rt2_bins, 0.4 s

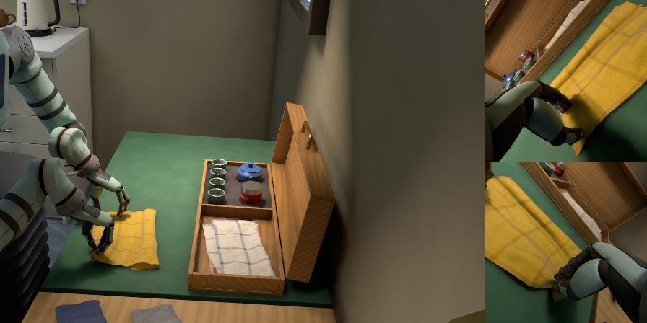R 370 -127 812, 2 0 -100, 100 8 2, 0, tips 12 28 104, 18 38 104, 3 36 104. L 349 62 798, 0 0 -100, -100 -9 0, 36, tips 12 -15 104, 18 -63 106, 3 -64 105. Base. Camera 630 -1145 1483, 3 92 -40, 100 0 8

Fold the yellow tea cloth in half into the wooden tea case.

0 128 128 128 128 128 128 255 128 128 128 128 128 128 128 128 128 128 128 124 128 128 128 140 128 128 128 128 128 128 128 128 128 128 128 128
